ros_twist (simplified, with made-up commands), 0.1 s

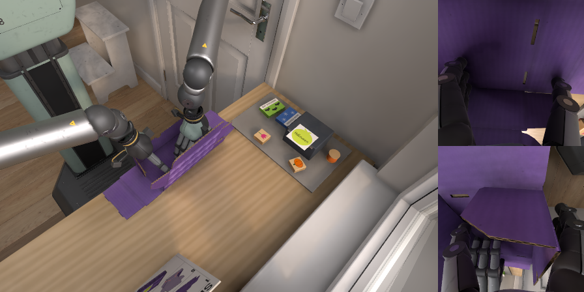R 436 106 792, 19 32 -93, -98 1 -20, 126, tips 0 -75 145, 23 74 147, 0 74 147, -23 74 147. L 489 237 798, 10 -1 -99, -5 100 -2, 126, tips 0 76 145, 23 -74 146, 0 -74 146, -23 -74 146. Base. Camera 904 -109 1608, -38 41 -83, 69 72 5

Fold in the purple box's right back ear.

right_twist: {linear: {x: 0.009, y: -0.002, z: 0.000}, angular: {x: 0.00, y: 0.00, z: 0.00}}
right_gripper: {position: 0.126}
right_thumb: {thumb_x: 0.000, thumb_y: 0.000, thumb_z: 0.000}
right_index: {index_x: 0.000, index_y: 0.000, index_z: 0.000}
right_middle: {middle_x: 0.000, middle_y: 0.000, middle_z: 0.000}
right_ring: {ring_x: 0.000, ring_y: 0.000, ring_z: 0.000}
left_twist: {linear: {x: 0.000, y: 0.000, z: 0.000}, angular: {x: 0.00, y: 0.00, z: 0.00}}
left_gripper: {position: 0.117}
left_thumb: {thumb_x: 0.000, thumb_y: 0.000, thumb_z: 0.000}
left_index: {index_x: 0.000, index_y: 0.000, index_z: 0.000}
left_middle: {middle_x: 0.000, middle_y: 0.000, middle_z: 0.000}
left_ring: {ring_x: 0.000, ring_y: 0.000, ring_z: 0.000}
cmd_vel: {linear: {x: 0.000, y: 0.000}, angular: {z: 0.00}}
